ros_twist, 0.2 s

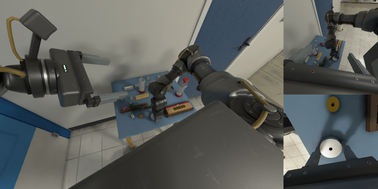R 327 -259 13, 0 0 -100, 97 -26 0, 59. L 326 -58 498, 15 -85 -50, -97 -2 -25, 110. Camera 115 -35 679, 53 -28 -80, -47 -88 0

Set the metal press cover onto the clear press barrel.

right_twist: {linear: {x: 0.002, y: 0.000, z: 0.058}, angular: {x: 0.00, y: 0.00, z: 0.00}}
right_gripper: {position: 0.049}
left_twist: {linear: {x: 0.000, y: 0.000, z: 0.000}, angular: {x: 0.00, y: 0.00, z: 0.00}}
left_gripper: {position: 0.110}
